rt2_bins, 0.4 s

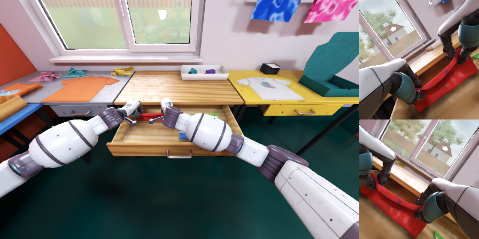R 878 90 736, 49 9 -86, 85 14 50, 0, tips 22 46 154, 31 65 155, 6 64 155. L 876 257 727, 50 -8 -86, -85 15 -50, 0, tips 22 -44 154, 30 -64 155, 6 -65 154. Base. Head 0 42. Camera 265 0 1221, 74 0 -67, 0 -100 0

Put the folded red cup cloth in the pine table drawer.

0 121 128 121 127 135 128 255 128 128 128 128 128 128 128 128 128 121 128 117 130 135 128 255 128 128 128 128 128 128 128 128 128 128 128 128 128 128
